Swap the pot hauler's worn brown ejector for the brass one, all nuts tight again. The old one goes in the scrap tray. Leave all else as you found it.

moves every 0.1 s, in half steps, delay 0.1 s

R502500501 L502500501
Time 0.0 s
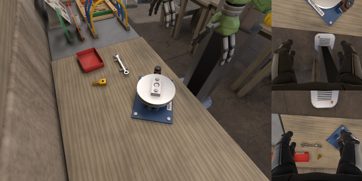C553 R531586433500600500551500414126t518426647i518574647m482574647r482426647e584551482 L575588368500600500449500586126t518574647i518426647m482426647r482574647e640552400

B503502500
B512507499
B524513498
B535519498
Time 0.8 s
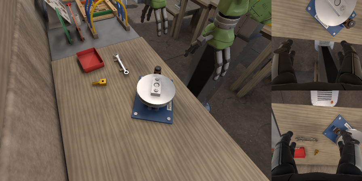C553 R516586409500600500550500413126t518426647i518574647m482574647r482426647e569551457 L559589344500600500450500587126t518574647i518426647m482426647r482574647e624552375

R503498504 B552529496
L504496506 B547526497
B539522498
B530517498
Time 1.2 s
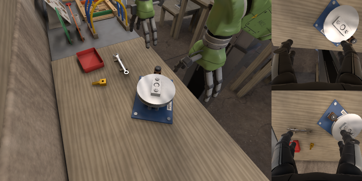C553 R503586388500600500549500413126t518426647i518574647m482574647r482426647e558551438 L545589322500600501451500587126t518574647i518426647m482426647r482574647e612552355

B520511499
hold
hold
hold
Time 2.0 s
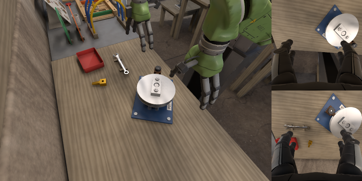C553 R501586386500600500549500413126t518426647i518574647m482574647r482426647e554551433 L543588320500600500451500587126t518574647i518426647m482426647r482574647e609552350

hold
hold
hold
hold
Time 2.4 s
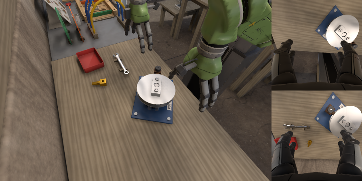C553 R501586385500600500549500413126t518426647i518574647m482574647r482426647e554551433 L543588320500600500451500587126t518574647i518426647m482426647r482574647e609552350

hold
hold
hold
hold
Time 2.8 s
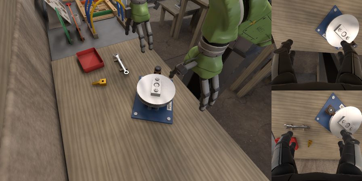C553 R501586385500600500549500413126t518426647i518574647m482574647r482426647e554551433 L543588320500600500451500587126t518574647i518426647m482426647r482574647e609552350

hold
hold
hold
hold
R493506501500494500500t500503500i500498500m500498500r500502500 L497502496500496500500t500497500i500503500m500503500r500497500
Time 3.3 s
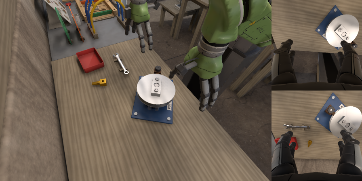C553 R501586385500600500549500413126t518426647i518574647m482574647r482426647e554551433 L543588320500600500451500587126t518574647i518426647m482426647r482574647e609552350

R485514504500488500500t500508500i500492500m500492500r500508500 L494506490500494500500t500492500i500509500m500509500r500491500
R478520504500482500500t500512500i500488500m500488500r500512500 L490508484500490500500t500488500i500512500m500512500r500488500
R472526506500476500500t500510500i500489500m500489500r500511500 L488508483500488500500t500490500i500511500m500511500r500489500
R464534509500470500500t500507500i500489500m500489500r500511500 L486510479500486500500t500492500i500511500m500511500r500489500
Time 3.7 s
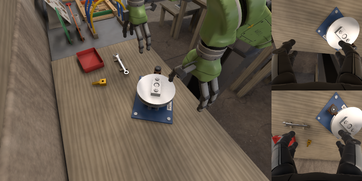C553 R496590386500600500559500420108t518438647i518562647m482562647r482438647e552554432 L541590317500600500445500584107t518562647i518438647m482438647r482562647e606554349

R457540510499464502500t500505500i500489500m500489500r500511500 L486514475500484500500t500494500i500511500m500511500r500489500
R453544510499460502500t500505500i500489500m500489500r500511500 L486514470499482502500t500495500i500511500m500511500r500489500
R450546511499458502500t500506500i500489500m500489500r500511500 L485516468499480502500t500494500i500511500m500511500r500489500e479508487
R449546512499458502500t500507500i500489496m500489496r500511496 L486518466500478500500t500493500i500511500m500511500r500489500e478502487
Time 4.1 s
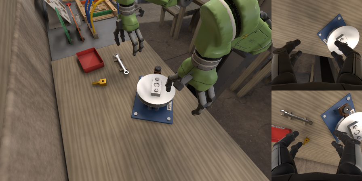C553 R486600388501600500580500440088t518445647i518549647m482549647r482451647e548558429 L538593310500600501435500576087t518554647i518452647m482452647r482548647e601556346

R453548514499458502500t500508500i500489491m500489491r500511491e487510496 L487518464498476499500t500492500i500504500m500504500r500496500e479504485
R461548520499456502500t500509499i500488485m500488485r500512485 L488518461497476501500t500491500i500505500m500505500r500495500e479506485
R469548527499456502500t500509496i500489488m500489488r500511488e496502500 L490518457499476502500t500491500i500504500m500504500r500496500e481506484
R478548536501456503500t500509492i500490493m500490493r500510493e498498504 L494520454499474502500t500499499i500507499m500507499r500493499e480510481
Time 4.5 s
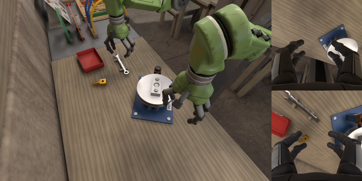C553 R477611392501600500595499468060t518457646i518532633m482532633r482468633e544560428 L535598302500600501422500563068t518543647i518459647m482459647r482541647e596557343

R484546541501456503500t500509488i500491497m500491497r500509497 L496520455497474501500t500485498i500528494m500528494r500472494
R492548547499456502500t500511488i500494499m500494499r500506499 L497520456499476502500t500497500i500501500m500501500r500499500
R497550550499456502500t500510492 L498520454499476502500i500493501m500493501r500507501
R501550552499458502500t500508496i500498500m500498500r500502500 L500520455500476500500
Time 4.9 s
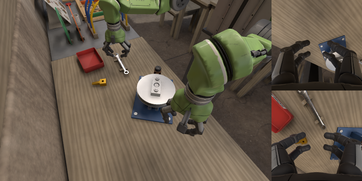C553 R474621402500600500600500501038t518470632i518524631m482524631r482476631e546561430 L533602292500600501412499547054t518538647i518467646m482467646r482533646e592560338

R503548553501460503500t500506499 L501518458498476499500
R503546551502462501500t500498502 L500516460497476501500
R503546547500464500500t500503500 L499518462497478501500
R502544537500470500500 L500516464500480500500
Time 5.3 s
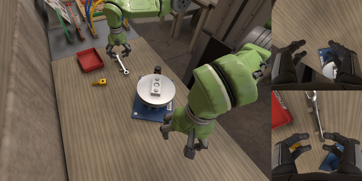C553 R475630411500600500596500527034t518473632i518523631m482523631r482477631e549563432 L533606284500600500406500533061t518539647i518462646m482462646r482538646e588562334

R501540530502478501500 L501514467500484500500
R501534521501484503500 L500510473499486502500
R502526514499490502500 L502510479497488501500
R504518506 L502506483498490499500
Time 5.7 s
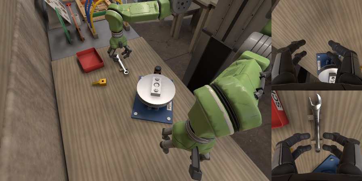C553 R475639417500600500591500541030t518477631i518523631m482523631r482477631e549565433 L533609277500600500402500521062t518539647i518461646m482461646r482539646e586563330

R503514504502498501500 L500504487500492500500
hold
R499502502500500500500 L501500498
Re503514499
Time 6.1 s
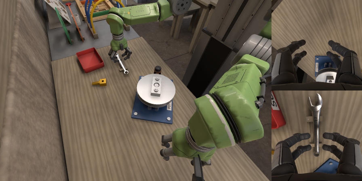C553 R475642417500600500590500543030t518477631i518523631m482523631r482477631e549566433 L533610274500600500401500517062t518539647i518461646m482461646r482539646e585563329

Re504514500
hold
R502498501
hold
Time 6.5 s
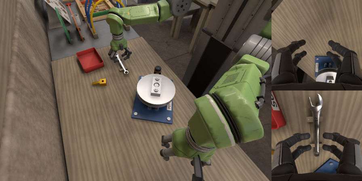C553 R475642417500600500590500543030t518477631i518523631m482523631r482477631e549567433 L533610274500600500401500517062t518539647i518461646m482461646r482539646e585563329

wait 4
L504498502
hold
hold
hold
R502508501
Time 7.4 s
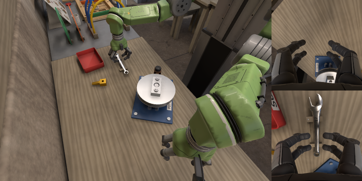C553 R475642417500600500590500543030t518477631i518523631m482523631r482477631e549567433 L533610274500600500401500517062t518539647i518461646m482461646r482539646e585563329

R500518500
R500530500
R500536500
R500534500
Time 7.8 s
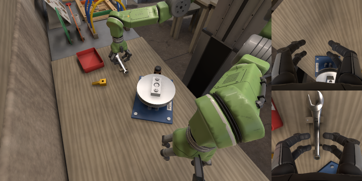C553 R474649417500600500590500543030t518477631i518523631m482523631r482477631e548569433 L533610274500600500401500517062t518539647i518461646m482461646r482539646e585563329

R502528501
R502518501
R502512501
hold
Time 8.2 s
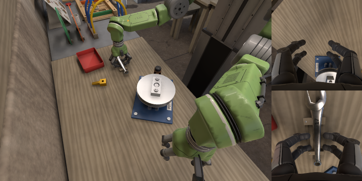C553 R474652417500600500590500543030t518477631i518523631m482523631r482477631e547570432 L533610274500600500401500517062t518539647i518461646m482461646r482539646e585563329

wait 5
R502498501
hold
hold
hold
R501500503t500504500i500495500m500495500r500505500
hold
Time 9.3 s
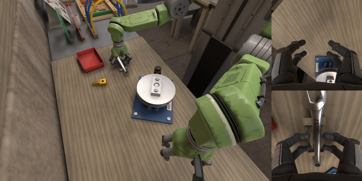C553 R474652417500600500590500543028t518478631i518522631m482522631r482478631e547570433 L533610274500600500401500517062t518539647i518461646m482461646r482539646e585563329

Rt500504500i500495500m500495500r500505500
Rt500503500i500495500m500495500r500505500
Rt500503500i500495500m500495500r500505500
Rt500503500i500499500m500495500r500505500
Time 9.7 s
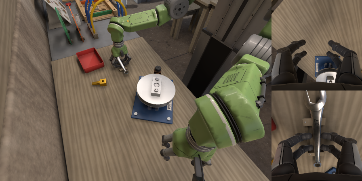C553 R474653417500600500590500543018t518482631i518516631m482516631r482484631e547570433 L533610274500600500401500517062t518539647i518461646m482461646r482539646e585563329

Rt500503500i500501500m500499500r500500499
Rt500500499i500496498m500497498r500504498
Rt500503497i500489495m500491495r500509495
R502498501t500507495i500485492m500486492r500514492
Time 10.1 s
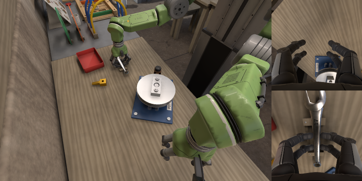C553 R474653417500600500590500543016t518484631i518515631m482515631r482485631e547570433 L533610274500600500401500517062t518539647i518461646m482461646r482539646e585563329

R502494501t500508495i500486492m500486492r500515492
R502488501i500488493
R502480501r500514493
R502474501
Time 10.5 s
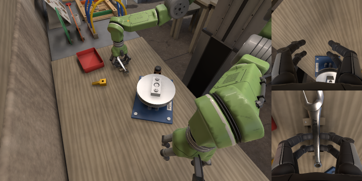C553 R474650417500600500590500543013t518484629i518513630m482514630r482486630e548570433 L533610274500600500401500517062t518539647i518461646m482461646r482539646e585563329

R500476500
R500482500
hold
hold
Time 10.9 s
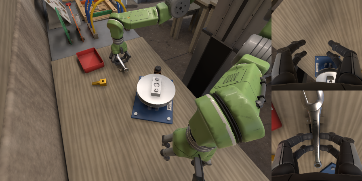C553 R474647417500600500590500543013t518484629i518513630m482514630r482486630e548569433 L533610274500600500401500517062t518539647i518461646m482461646r482539646e585563329

hold
R502486501
R503470495
R505450476
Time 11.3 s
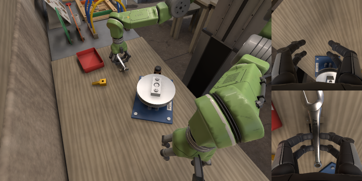C553 R474644417500600500590500543013t518484629i518513630m482514630r482486630e549568433 L533610274500600500401500517062t518539647i518461646m482461646r482539646e585563329

R509438455498502499500
R514432431496504498500
R520432411495506497500
R531432408495506497500
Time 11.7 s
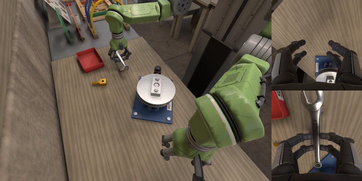C553 R477631403500600498592501540013t518484629i518513630m482514630r482486630e549565432 L533610274500600500401500517062t518539647i518461646m482461646r482539646e585563329

R545434415495504497500
R565438428493504496500
R584444439493506496500
R597456446493506496500
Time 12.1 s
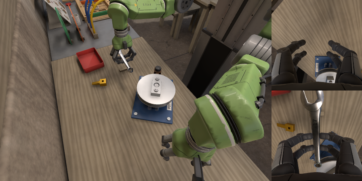C553 R490618386501600494593501537013t518484629i518513630m482514630r482486630e553562433 L533610274500600500401500517062t518539647i518461646m482461646r482539646e585563329

R598472447493506496500
R585496455494504495500
R565516468496504496500
R538524481497502496500
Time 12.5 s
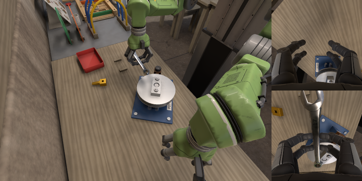C553 R507616377503599490594501533013t518484629i518513630m482514630r482486630e559563437 L533610274500600500401500517062t518539647i518461646m482461646r482539646e585563329

R517522493
R505512498
hold
hold
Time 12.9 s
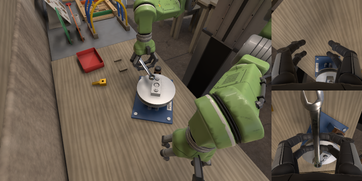C553 R509619375504599490594500533013t518484629i518513630m482514630r482486630e559564438 L533610274500600500401500517062t518539647i518461646m482461646r482539646e585563329

R503498504
hold
hold
hold
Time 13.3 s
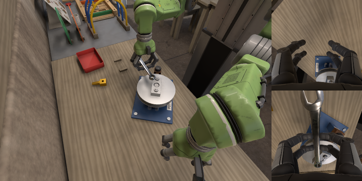C553 R509619375504599490594500533013t518484629i518513630m482514630r482486630e559564438 L533610274500600500401500517062t518539647i518461646m482461646r482539646e585563329

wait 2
R511500505500502500500
R521502513500504500500
R529506517498506499500
R533508519498506499500
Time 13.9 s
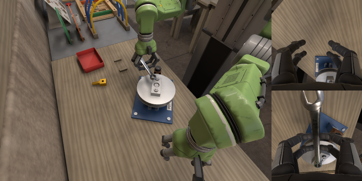C553 R512619377504599489595500531013t518484629i518513630m482514630r482486630e562565441 L533610274500600500401500517062t518539647i518461646m482461646r482539646e585563329

R526508515500504500500
R520510510500504500500
R509510504
R504510502
